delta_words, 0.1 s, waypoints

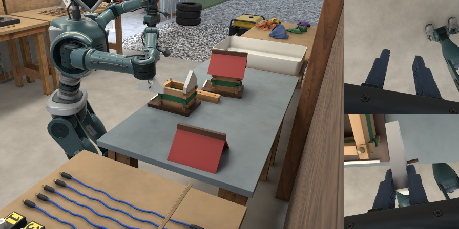R -81 548 1427, 0 100 0, -28 0 -96, 17. L -105 454 1853, -1 100 0, -45 0 -89, 35. Base. Camera 736, 2 47 89, 100 -4 0

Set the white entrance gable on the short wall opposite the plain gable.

R right 10 up 15 away 14 cw 15 close 17 L near 1 tipaway 1 B500500500
